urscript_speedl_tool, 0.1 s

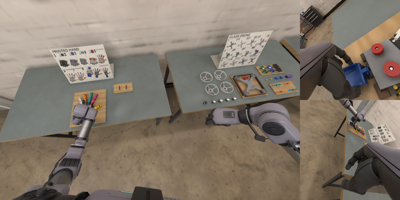R 331 545 96, 0 100 0, -98 0 20, 13, tips 15 27 124, 22 67 126, 5 44 74, -11 40 66, -27 38 59. L -538 808 178, 4 100 0, 96 -4 27, 33, tips 14 -11 124, 23 -75 125, 5 -44 67, -12 -41 59, -27 -39 54. Base. Camera 843, 0 92 39, 100 0 0

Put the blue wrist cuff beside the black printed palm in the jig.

speedl(in_tool([0.000, 0.000, 0.000, 0.00, 0.00, 0.00]), a=5) # right
rq_move(221) # right
set_thumb([0.000, 0.000, 0.000]) # right
set_index([0.000, 0.000, 0.000]) # right
set_middle([0.000, 0.000, 0.000]) # right
set_ring([0.000, 0.000, 0.000]) # right
set_little([0.000, 0.000, 0.000]) # right
speedl(in_tool([-0.002, 0.002, 0.006, 0.00, 0.00, 0.00]), a=5) # left
rq_move(205) # left
set_thumb([0.000, 0.000, 0.000]) # left
set_index([0.000, 0.000, 0.000]) # left
set_middle([0.000, 0.000, 0.000]) # left
set_ring([0.000, 0.000, 0.000]) # left
set_little([0.000, 0.000, 0.000]) # left
set_base([0.000, 0.000, 0.00])
